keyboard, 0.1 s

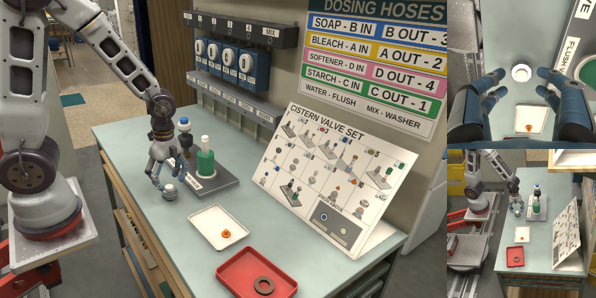R -172 547 778, 0 100 0, 74 0 67, 52, tips 18 -34 146, 18 34 147, -18 34 147, -18 -34 147. Camera 621, 0 49 87, 100 0 0

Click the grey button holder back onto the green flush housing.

> x1
